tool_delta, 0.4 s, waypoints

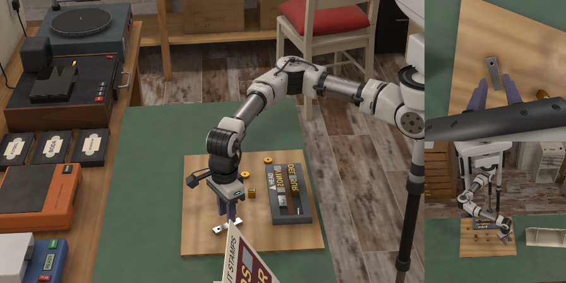R -21 1096 1327, 1 100 1, -52 0 86, 31. Base. Camera 1150, -3 55 84, 100 5 0

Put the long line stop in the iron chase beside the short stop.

R500500505500501500500 B500500500
